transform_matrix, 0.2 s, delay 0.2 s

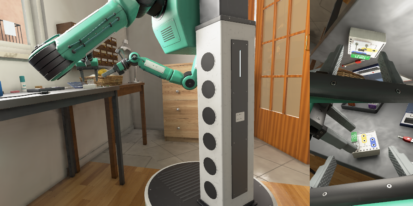R 522 307 836, 24 87 -43, 97 -26 1, 94. L 520 392 817, 52 -13 -84, 25 97 0, 62. Camera -562 540 806, 88 -46 -15, -47 -88 -5
right matrix: 0.099 0.966 0.237 0.522 0.419 -0.257 0.871 0.307 0.903 0.013 -0.430 0.836; gripper: 0.094
left matrix: -0.815 0.254 0.521 0.520 0.217 0.967 -0.133 0.392 -0.537 0.005 -0.843 0.817; gripper: 0.062

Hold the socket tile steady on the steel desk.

right matrix: 0.107 0.966 0.236 0.529 0.421 -0.259 0.869 0.323 0.901 0.007 -0.434 0.815; gripper: 0.088
left matrix: -0.812 0.254 0.525 0.521 0.210 0.967 -0.143 0.393 -0.544 -0.006 -0.839 0.810; gripper: 0.046
